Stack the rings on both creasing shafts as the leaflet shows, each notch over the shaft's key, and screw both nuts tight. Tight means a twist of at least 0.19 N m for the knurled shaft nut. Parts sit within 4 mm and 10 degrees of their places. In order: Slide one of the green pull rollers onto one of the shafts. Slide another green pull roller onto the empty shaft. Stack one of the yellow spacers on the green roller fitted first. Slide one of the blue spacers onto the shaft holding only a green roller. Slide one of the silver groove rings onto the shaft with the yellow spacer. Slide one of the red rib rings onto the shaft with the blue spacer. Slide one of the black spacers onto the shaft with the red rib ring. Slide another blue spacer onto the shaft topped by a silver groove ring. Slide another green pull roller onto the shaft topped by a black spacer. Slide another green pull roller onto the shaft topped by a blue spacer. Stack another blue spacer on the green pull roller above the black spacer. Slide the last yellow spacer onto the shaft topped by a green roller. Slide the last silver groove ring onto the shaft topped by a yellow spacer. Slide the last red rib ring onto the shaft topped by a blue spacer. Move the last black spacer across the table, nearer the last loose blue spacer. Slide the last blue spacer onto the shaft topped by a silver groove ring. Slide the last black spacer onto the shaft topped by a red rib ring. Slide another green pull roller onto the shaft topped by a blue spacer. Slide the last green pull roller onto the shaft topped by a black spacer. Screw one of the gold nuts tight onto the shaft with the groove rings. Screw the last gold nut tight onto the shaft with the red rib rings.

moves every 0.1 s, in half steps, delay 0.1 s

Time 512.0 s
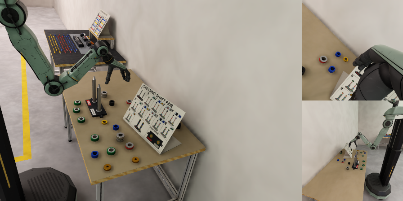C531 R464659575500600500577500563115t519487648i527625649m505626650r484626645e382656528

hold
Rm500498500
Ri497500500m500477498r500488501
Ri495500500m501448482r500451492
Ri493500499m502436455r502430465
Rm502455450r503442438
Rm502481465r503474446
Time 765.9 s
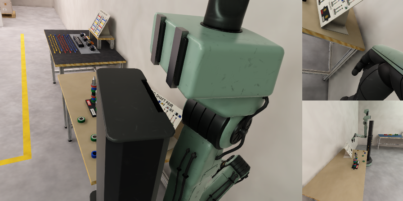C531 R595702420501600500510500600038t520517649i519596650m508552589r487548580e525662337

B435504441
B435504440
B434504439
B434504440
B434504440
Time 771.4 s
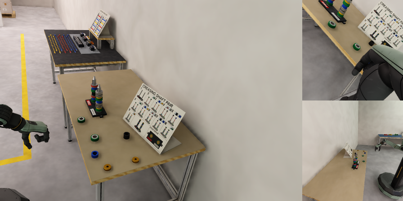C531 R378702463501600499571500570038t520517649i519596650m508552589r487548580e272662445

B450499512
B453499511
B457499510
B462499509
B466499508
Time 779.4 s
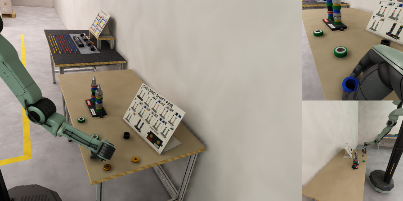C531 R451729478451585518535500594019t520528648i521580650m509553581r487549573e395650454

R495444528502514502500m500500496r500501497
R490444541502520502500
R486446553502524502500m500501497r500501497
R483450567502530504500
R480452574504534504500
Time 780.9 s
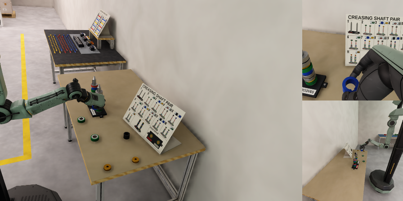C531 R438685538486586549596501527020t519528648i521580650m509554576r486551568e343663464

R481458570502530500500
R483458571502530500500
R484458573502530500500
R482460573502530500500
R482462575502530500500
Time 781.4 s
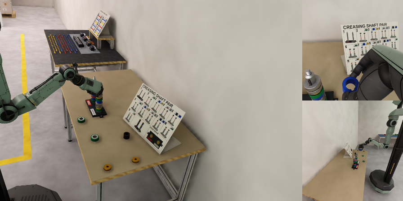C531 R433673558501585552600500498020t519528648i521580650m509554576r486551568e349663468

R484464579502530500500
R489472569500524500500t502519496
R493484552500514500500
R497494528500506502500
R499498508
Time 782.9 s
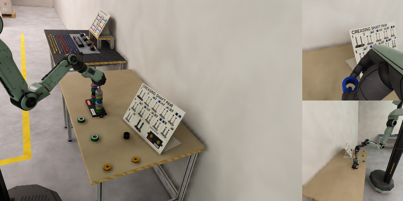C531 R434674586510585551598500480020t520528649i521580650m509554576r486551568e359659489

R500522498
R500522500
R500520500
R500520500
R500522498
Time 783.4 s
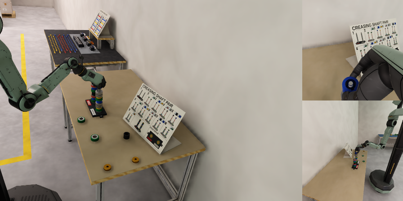C531 R434680586511585551598500480020t520528649i521580650m509554576r486551568e358659487

R500526498
R500530500
R500524500
R500512500
R500504500
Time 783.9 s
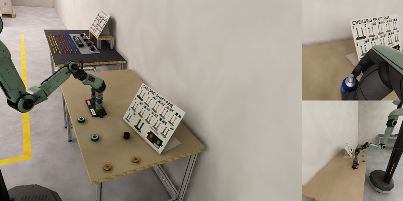C531 R434686586511585551598500480020t520528649i521580650m509554576r486551568e357660486

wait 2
Rt501510498i501491498
R502500500t499500500i500500501
Rt500499500i500501500
R500500500
Rt500500499i500501499
Rt500499500
Rt500496500i500505500m500500501r500500501
R497494486t499492500i499509500m500499506r500498505
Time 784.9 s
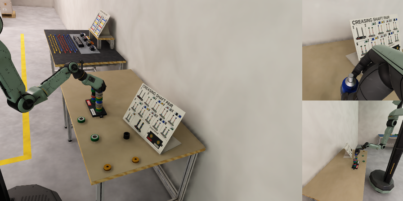C531 R434686586511585551598500480025t520524649i521583650m509554576r486551568e357660486

R496486465t499490500i499512500m500500507r500499506
R504486440t499494500m499500507r500499506
R523496418t500498500m499500507r500499506
R544512406500498500500m500499506r500499505
R566530406r500499504
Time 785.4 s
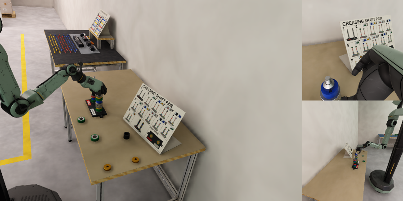C531 R439685568510585551598500481039t519516648i520595650m508553588r487549577e353662475

R576540411498498500500
R579544414
R578542412498500500500
R578540410
R578540410500502498500
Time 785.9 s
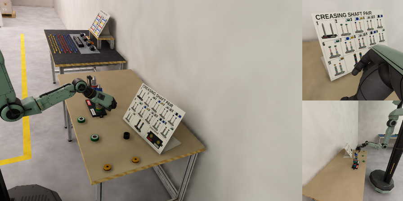C531 R460696544508586551599500483038t520516648i520595650m508552589r487548579e353662470

R580542410
R580544412
R579548416500504498500
R574550427
R564552442
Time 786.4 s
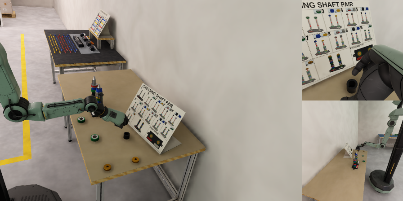C531 R482709520510585552598500482038t520516648i520595650m508552589r487548579e362661470

R548546463
R530538487
R514524501
hold
R500500502
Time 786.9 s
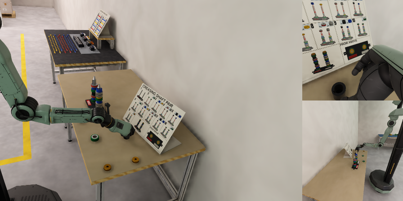C531 R489717516510585552598499481038t520516648i520595650m508552589r487548579e369660470

hold
hold
R501512508t500504500i500496500
R504528521500500502500t500505500i500495500
R507540529
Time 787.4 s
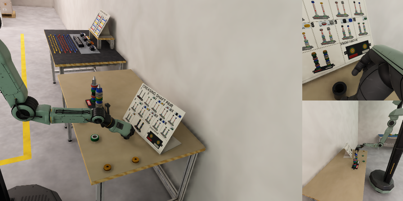C531 R489720518510585551598500481034t520519649i520592650m508552589r487548579e371659471

R507546531t500504500i500496500
R505542527t500503500i500496500
R502530518t500503500i500496500
R501516510t500504500i500496500
Rt500504500i500496500
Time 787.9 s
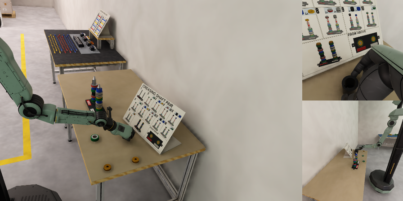C531 R491730524510585551598500481026t520524649i520587650m508552589r487548579e376658474

Rt500504500i500496500
Rt500504500i500496500
Rt500504500i501496500
Rt500499500i500501500
Rt500506499i501493499m500500499r500500499
Rt501514497i502486497m500500496r500500496
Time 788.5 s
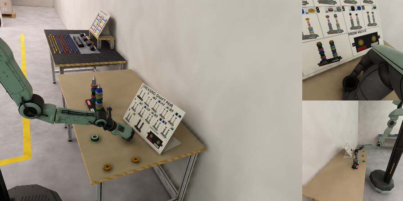C531 R491730524510585551598500481021t520528649i520583650m508552589r487548579e376658474

Rt501519495i502481495
R500484500i502483495m500500496r500500496
R498462502t502519495i503482495m500500496r500500497
R490442519500492500500m500500496r500500497
R476428542500482500500m500500496r500501497
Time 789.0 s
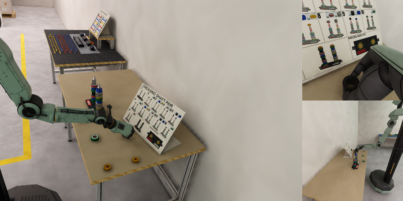C531 R490722526509585551599500483018t519530648i521582650m508552582r487549573e373659473

R463426565500474500500m500500496r500501497
R453432582500468502500
R450436591500464502500m500501497r500501497
R450436593500462500500
R452434594502462500500
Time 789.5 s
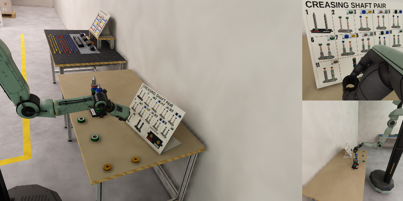C531 R477704547494586551599500512018t519530648i521582650m508553577r487550569e371659476

R452430596502462502500m500501499r500502499
R454430594502462502500
R456428592502462500500
R454426592504462502500
R450428591504462502500
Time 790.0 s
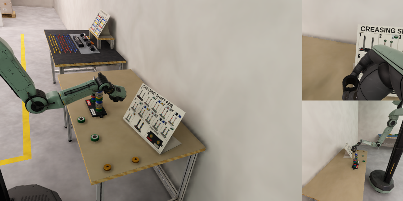C531 R463684572477585546589500545019t519530648i521582650m508554576r487552568e379655485

R444432591502462502500
R436440590502462502500
R430448589502462500500
R424454589500462500500
R425462583500466502500
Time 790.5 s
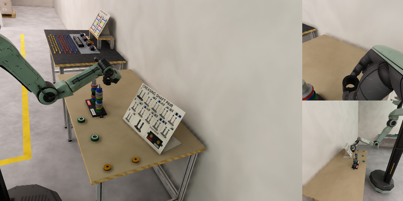C531 R444669597462585535568500574019t519530648i521582650m508554576r487552568e386648498

R430474569502472502500t503518496
R444486552502480500500
R460496534500490500500
R478500518500496500500
R491500505502498500500
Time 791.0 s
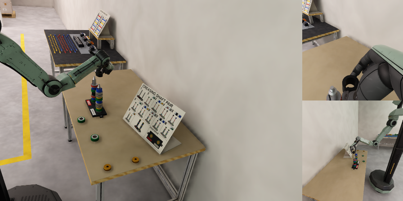C531 R430666609456585528555500583019t520530648i521581650m508554576r487552568e385645506

hold
hold
R496502502
R478508514
R459512526
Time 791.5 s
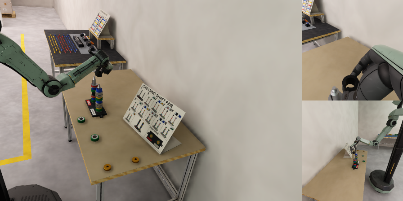C531 R428666610456585529555500584019t520530648i521581650m508554576r487552568e384646506

R453518527
R461520522500502500500
R476522514
R491524505
R500524500
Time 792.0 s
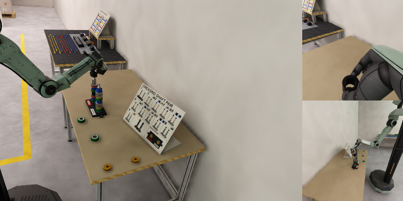C531 R420672615456585529555500583019t521530648i521581650m508554576r487552568e379648506

R500522500
R500520500
R500520500
R500518498
R500520498
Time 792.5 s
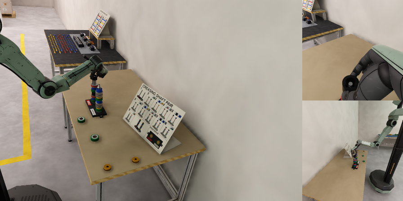C531 R420678616456585529555500583019t521530648i521581650m508554576r487552568e379648506

R500526500
R500532500
R500534500
R500530498
R500518498
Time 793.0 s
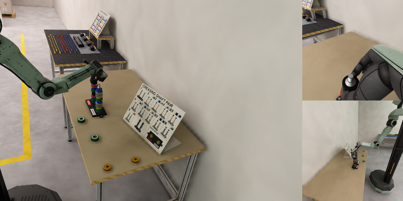C531 R420687616456585529555500583019t521530648i521581650m508554576r487552568e378649505

hold
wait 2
R500500500t501509498i501491498
R500498500t500501500i500500501
Rt500499500i500501500
hold
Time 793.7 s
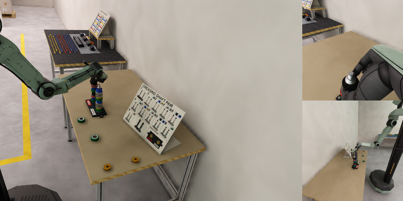C531 R420687615456585529555500583021t521529649i521583650m508554576r487552568e378649505

Rt500499500i500500499
Rt500499500i500501500
Rt500495500i500505500m500500501r500500501
R511494491t499491500i499509500m500499506r500498505
R528484479t499489500i499511500m500498509r500499506
R540464464498498500500t499489500i499511500m500498509r500499506
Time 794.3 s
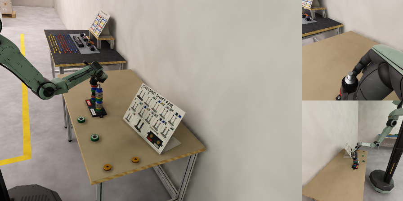C531 R422686614456585529555500583032t520521649i520591650m508553580r487551571e379649504

R543442450498496498500i500508500m499500507r500499506
R539430434496488496500i500505500r500498505
R535428417495478493500r500498504
R542454408495468491500t500499500m500500501
R554494403495460491500
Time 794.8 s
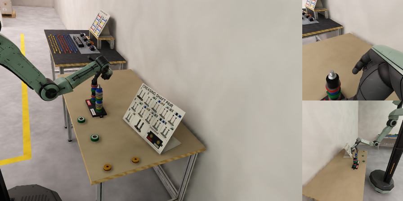C531 R433670596458588522545499589046t519512649i520601650m507553589r487548579e387647500

R561528402495456491500
R555548401497454492500
R543558400497456494500
R531560397497460494500
R521560396499464492500
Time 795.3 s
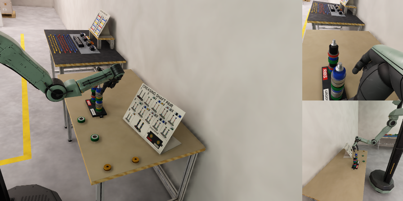C531 R447681568460592503506500600046t519511649i520601650m508553589r487548579e399643493

R513562395499464492500
R505564394499464494500
R501564394499466494500
R497566395499468494500
R493566397501470494500
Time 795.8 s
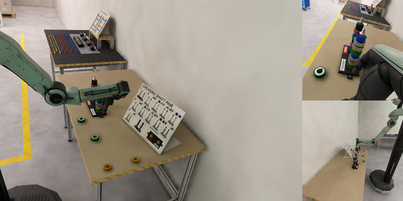C531 R450698538468594492473499596046t519511649i520601650m508553589r487548579e400645484

R488568406500474496500
R486564422498478496500
R489554447498484496500
R491542471498492498500
R493526487
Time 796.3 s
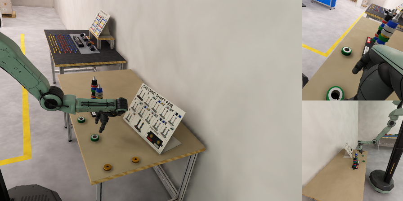C531 R447715517473596487455499589046t519511649i520601650m508553589r487548579e399647478

R496510496
hold
hold
R494518499t500503500i500498500
R488538497t500506500i500495500
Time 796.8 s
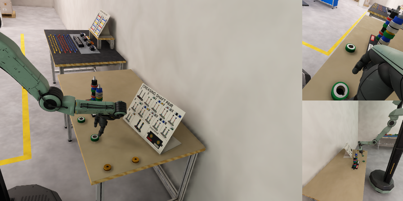C531 R446718516474596486454500589046t519511649i520601650m508553589r487548579e398647478

R486550495
R487550493t500505500i500495500
R489540493t500504500i500495500
R492526495t500504500i500495500
R496512498t500504500i500495500
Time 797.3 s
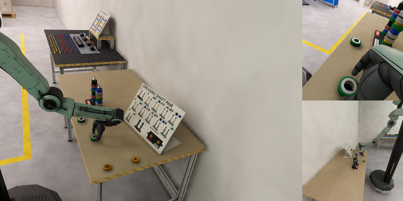C531 R443730514473595486454500589034t519519649i520593650m508553589r487548579e398647478

R498504500t500503500i500495500
Rt500503500i500495500
Rt500504500i500495500
Rt500499500i499500500
Rt501508499i501492499m500500499r500500499
Rt501516497i502483496m500500496r500500496
Rt502523495i503477494
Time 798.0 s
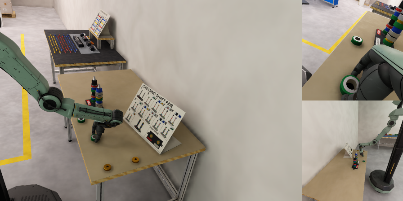C531 R442731514474595486454500589027t520523649i520587650m508552588r487548579e398647478

R500496500m500500496r500500496
R500474500t502524495i503478495m500500496r500500497
R500452504500504500500m500500496r500500497
R496440516500520500500m500500496r500501497
R491438525500534502500
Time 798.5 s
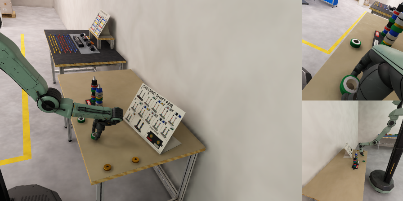C531 R443724515474596487457500590025t520525649i520586650m508553582r487548573e393650476

R489442533500546502500i503477494m500500496r500501497
R488448539500556502500
R485452543500562502500m500501497r500501497
R485454545500562502500
R485454547502562500500
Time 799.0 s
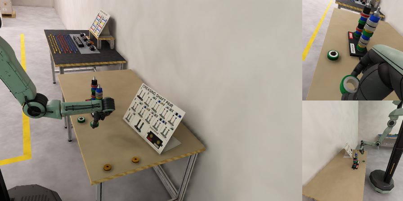C531 R439709526470595501505501600026t520525649i519586650m508553577r487550569e375658473

R485454549500562498500t501523495r500502499
R485454549500562496500
R487454547500562496500
R487456545500558498500
R487458545500554498500
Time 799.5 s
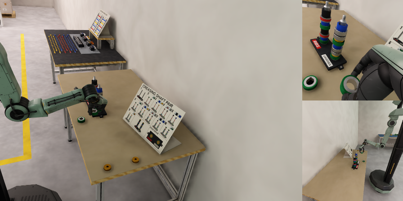C531 R436696539477596516560501580026t519525649i519586650m508554576r487552567e356662470

R485460543500554498500
R486462541500552498500
R486464539502550500500
R486462541502550500500
R486462541500552500500
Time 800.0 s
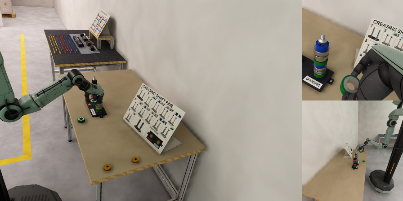C531 R432685551488596525591500541026t519525649i519586650m508554576r487552567e351662470

R485462543500552500500
R485462547502554500500
R485460549502556500500
R484460553500558500500
R486464553500558502500
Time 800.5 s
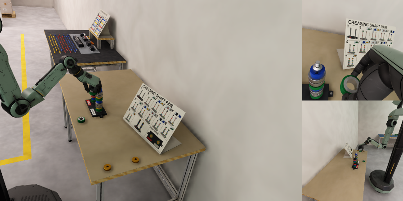C531 R429674564504596529599499490026t519525649i519586650m508554576r487552567e357660484

R489468551500552502500
R493476544500540502500
R496486534500528502500
R500494520498516500500
R501498508
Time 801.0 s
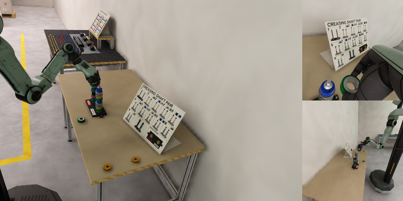C531 R427667576514595526588500452026t519525649i519586650m508554576r487552567e361654502

R500500502500500502500
hold
hold
R516506522500502500500
R530512543
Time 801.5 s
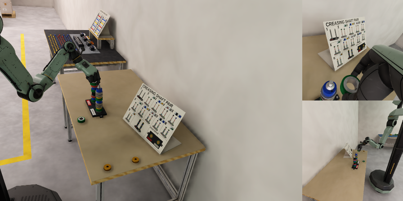C531 R427668577514596525587500451026t518525649i519586650m508554576r487552567e362653504

R529516549502502500500
R524518541502502500500
R516518524
R505520509
R500522500
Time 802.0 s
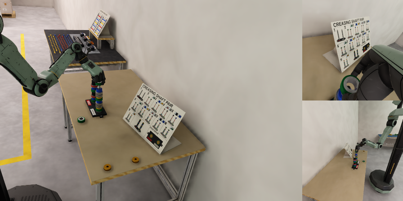C531 R434673587514596525586501449026t518525649i519586650m508554576r487552567e365650510

R500522498
R500522500
R500522500
R500520500t503523495
R500516500
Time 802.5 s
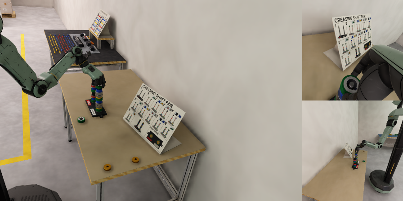C531 R434679587514596526586501449026t518525649i519586650m508554576r487552567e364651508

R500510500
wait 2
R500500500t501512498i501488498
Rt499500500i500499500
Rt500499500i500501500
hold
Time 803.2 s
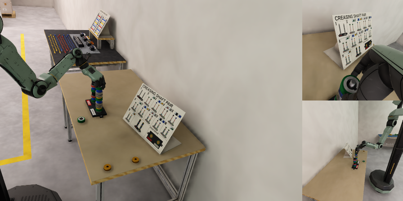C531 R434681587515595526586501449029t519522649i519588650m508554576r487552567e364651508

Rt500499500i500501500
hold
Rt500495500i500505500m500500501r500500501
R493494489t500493500i500509500m500499506r500498505
R485488474t500491500i500511500m500500507r500499506
R474490457502502498500m500500507r500499506
R462494442t501496500m500500507r500499506
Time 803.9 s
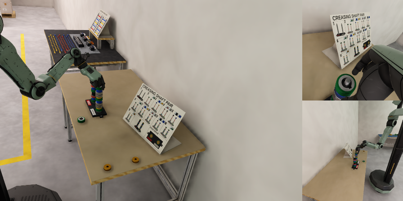C531 R431679582515595526586500449044t519513649i519600650m508553583r487551573e362654504

R455516435506502497500m500499506r500498505
R450544436511504493500r500498504
R450564438511506491500
R454570441511506491500
R454570441511502493500r500500501
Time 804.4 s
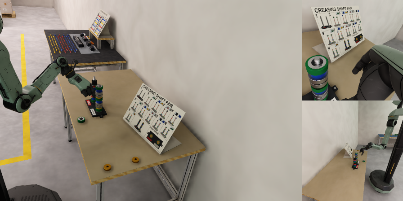C531 R418691565522591534584500446045t520512649i519600650m508552589r487548579e350662480

R454566437511500495500
R454566437511500495500
R456570441511500493500
R465572454509500495500
R477570469506500497500
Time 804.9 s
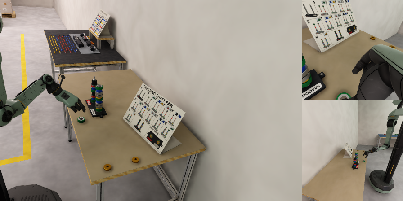C531 R406710549528586543584500445045t520512649i519600650m508552589r487548580e343662455

R489556489
R500540502
R504522504
R502508502
hold
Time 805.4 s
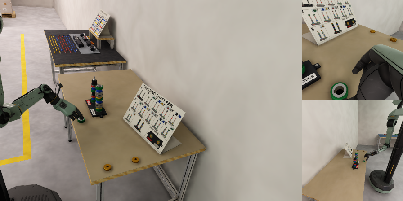C531 R405719548528585544584500445045t520512649i519600650m508552589r487548580e343662453

hold
R502502502t500501500
R505516509500498500500t500504500i500496500
R510530517t500505500i500495500
R514542522t499505500
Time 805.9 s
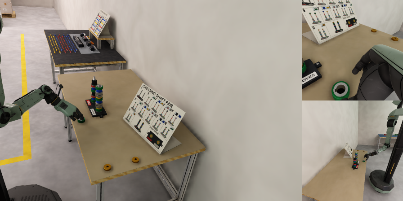C531 R406723550528585544584500446041t520515649i519597650m508552589r487548580e344662456

R516544524t499504500i500495500
R512536519t500504500i500495500
R507524511t500504500i500495500
R504510504t500504500i500495500
Rt500504500i500494500
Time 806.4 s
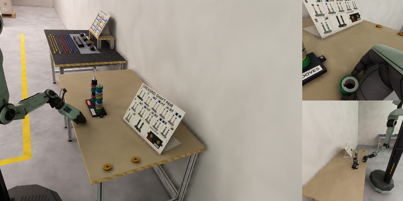C531 R409731555528585544584500446031t519521649i519590650m508552589r487548580e345663462

R500500500t500504500i500494500
Rt500504500i500494500
Rt501504499i501495499
Rt501513498i502487497m500500497r500500497
Rt502521496i503479495m500500496r500500496
Rt502523495i503478494
R500496500t502524494i503477494m500500496r500500496
